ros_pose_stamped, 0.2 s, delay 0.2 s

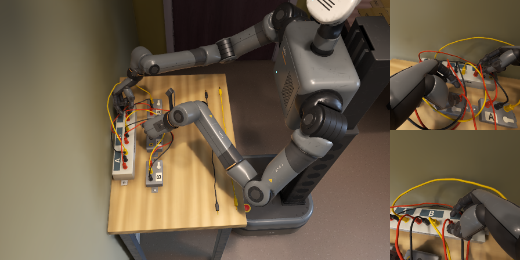R 695 -78 99, -12 66 -74, 96 -11 -26, 7, tips 18 30 123, 25 63 125, 6 44 74, -13 40 66. L 591 0 117, 15 -58 -80, -88 -45 16, 4, tips 10 -32 123, 25 -60 124, 6 -45 65, -13 -42 58. Base. Camera 480 724 1187, -4 -54 -84, -100 6 1
right_pose: {position: {x: 0.6951, y: -0.0783, z: 0.0992}, orientation: {x: -0.727, y: -0.586, z: -0.170, w: 0.316}}
right_gripper: {position: 0.0074}
right_thumb: {thumb_x: 0.0179, thumb_y: 0.0297, thumb_z: 0.1234}
right_index: {index_x: 0.0250, index_y: 0.0634, index_z: 0.1245}
right_middle: {middle_x: 0.0056, middle_y: 0.0438, middle_z: 0.0739}
right_ring: {ring_x: -0.0131, ring_y: 0.0400, ring_z: 0.0657}
left_pose: {position: {x: 0.5907, y: -0.0005, z: 0.1171}, orientation: {x: 0.822, y: -0.473, z: 0.220, w: 0.227}}
left_gripper: {position: 0.0043}
left_thumb: {thumb_x: 0.0102, thumb_y: -0.0316, thumb_z: 0.1228}
left_index: {index_x: 0.0247, index_y: -0.0600, index_z: 0.1239}
left_middle: {middle_x: 0.0056, middle_y: -0.0448, middle_z: 0.0649}
left_ring: {ring_x: -0.0135, ring_y: -0.0425, ring_z: 0.0580}
base: {forward: 0.0000, left: 0.0000, turn_left: 0.000}

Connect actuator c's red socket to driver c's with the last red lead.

right_pose: {position: {x: 0.6605, y: -0.0846, z: 0.1796}, orientation: {x: -0.751, y: -0.609, z: -0.115, w: 0.231}}
right_gripper: {position: 0.0062}
right_thumb: {thumb_x: 0.0169, thumb_y: 0.0305, thumb_z: 0.1234}
right_index: {index_x: 0.0248, index_y: 0.0628, index_z: 0.1253}
right_middle: {middle_x: 0.0056, middle_y: 0.0441, middle_z: 0.0749}
right_ring: {ring_x: -0.0133, ring_y: 0.0398, ring_z: 0.0662}
left_pose: {position: {x: 0.5705, y: 0.0115, z: 0.1999}, orientation: {x: 0.833, y: -0.518, z: 0.145, w: 0.127}}
left_gripper: {position: 0.0060}
left_thumb: {thumb_x: 0.0164, thumb_y: -0.0307, thumb_z: 0.1233}
left_index: {index_x: 0.0248, index_y: -0.0620, index_z: 0.1244}
left_middle: {middle_x: 0.0056, middle_y: -0.0443, middle_z: 0.0735}
left_ring: {ring_x: -0.0132, ring_y: -0.0405, ring_z: 0.0661}
